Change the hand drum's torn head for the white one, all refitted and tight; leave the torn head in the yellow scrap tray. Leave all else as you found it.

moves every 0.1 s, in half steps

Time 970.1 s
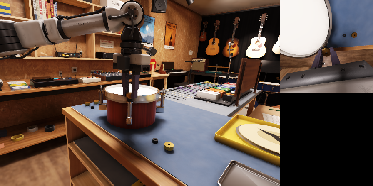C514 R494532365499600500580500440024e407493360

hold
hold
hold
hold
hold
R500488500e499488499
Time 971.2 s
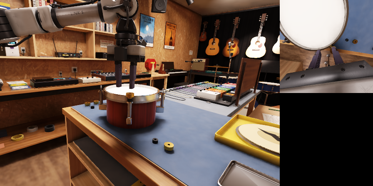C514 R489526372500600500595500470036e402485359

R449494559500410500500e456490501
R449498559500408500497e459494500
R449500559500410500500e465494500
R447500560500410500500e463494499
R447500560500408500500e464494497
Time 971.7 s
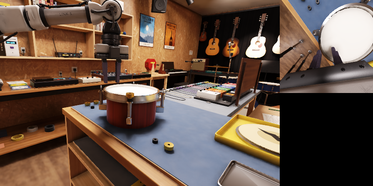C514 R474525388500600500585500553033e391483359

R449500559500408500500e469490496
R449500559500410500500e476490497
R449500559500410500500e474492495
R452504556500410500500e480496498
R454510553500408500500e484500499
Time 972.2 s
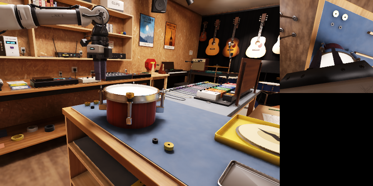C514 R460526403500600500515500599033e384481358

R458520549500408500500e489502501
R462530544500410500500e489504501
R466538537500410500500e487512502
R472548531500410500500e489518503
R479560526500408500500e490524505
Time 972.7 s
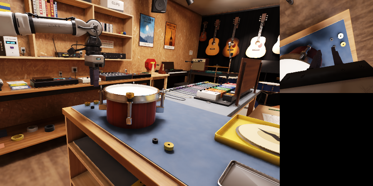C514 R451536414500600500435500576033e380484358

R483568522500408500500e495522506
R484572518500410500500e493524505
R487570515500414500500e492530503
R489558512500428500500e496528504
R492544509499446499500e496518502
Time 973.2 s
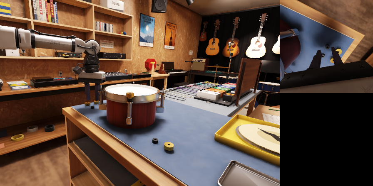C514 R448553418500600500401500515033e379491359

R495524506500470500500
hold
hold
hold
hold
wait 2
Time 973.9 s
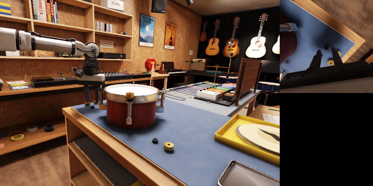C514 R447556418500600500400500502033e379492359

R500516500
R500530500
R500536500
R500530500500500500467
R500516500
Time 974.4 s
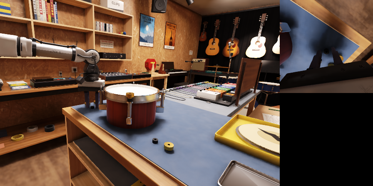C514 R447563418500600500400500502033e379495360

hold
hold
R500500500
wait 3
R500490500
R500478500
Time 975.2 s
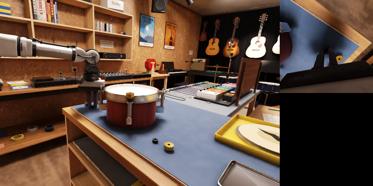C514 R447563418500600500400500502016e379496360

R500456500e497474494
R500438500e500466494
R500420500e504456493
R500408500
R500400500
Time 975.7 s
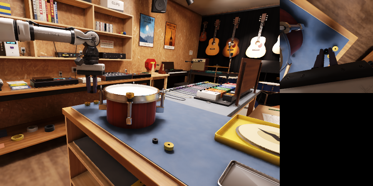C514 R447541418500600500400500502016e379486358

R500404500
R500418500e509462490
R500436500e511466491
R500464500
hold
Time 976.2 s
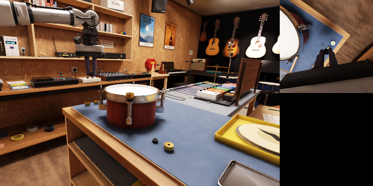C514 R447525418500600500400500502016e382477356

hold
hold
hold
B504503500
B514510500
B526519501
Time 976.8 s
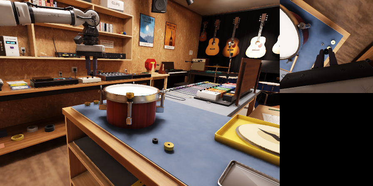C514 R447524421500600500400500502016e383477359

B536526501
B539528501
B536525501
R501498499 B526519501
B513509500
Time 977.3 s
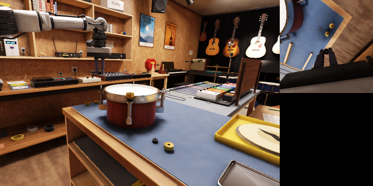C514 R450525444500600500400500501016e386477382

R500496497501500499500
hold
hold
R499502501
hold
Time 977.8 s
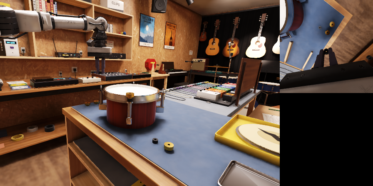C514 R450525445500600500400500501016e386477382

hold
hold
hold
R525500490
R553500478
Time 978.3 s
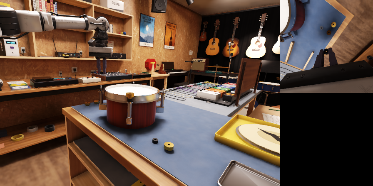C514 R454525443500600500400500501016e387477382

R577500470
R589500465500498500500e558496502
R595500462e565494500
R595500462e566498498
R593500463e571502497
